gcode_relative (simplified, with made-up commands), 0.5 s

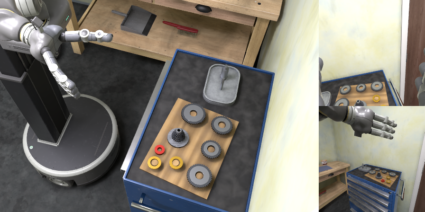R 466 -324 487, 97 -21 -10, -23 -96 -18, 152, tips 0 -92 176, 30 90 178, 0 90 178, -30 90 178. Base. Camera 806 -867 1210, -13 52 -84, 97 25 0

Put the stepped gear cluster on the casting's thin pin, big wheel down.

M100 (base) 67.9 0.0 0.1
